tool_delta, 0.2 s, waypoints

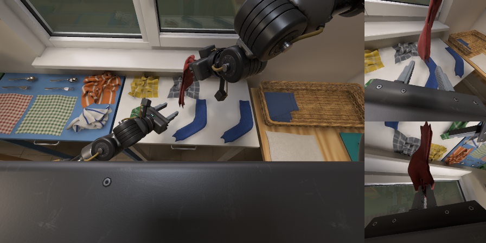R 39 361 381, -42 65 64, -84 0 -55, 7. L -51 535 313, 57 45 68, 76 2 -65, 52. Base. Head 0 64. Camera 1539, 0 90 43, 100 0 0

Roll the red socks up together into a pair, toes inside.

R500500500500500500498 L503505503503500498500 B500500500
